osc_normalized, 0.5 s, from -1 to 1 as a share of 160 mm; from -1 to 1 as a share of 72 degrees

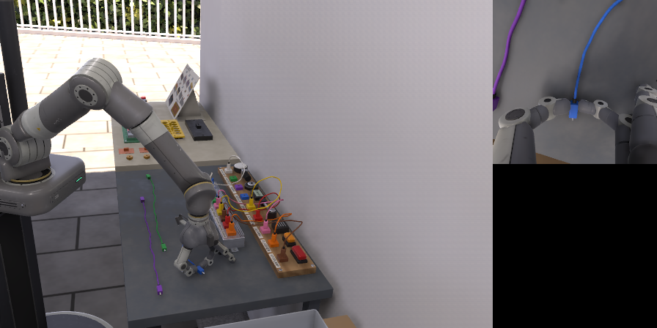R 596 3 8, 1 1 -100, 60 80 2, 9, tips 0 -19 157, 30 113 167, 0 14 159, -30 113 167. Base. Camera 910 -1108 863, -15 91 -39, 98 19 6

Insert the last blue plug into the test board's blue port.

[0.002, 0.004, 0.199, 0.000, 0.000, 0.000, 1.00, 0.000, 0.000, 0.000, 0.000, -0.055, 0.025, 0.000, -0.007, 0.001, 0.000, -0.007, 0.005, 0.000, 0.000, 0.000]
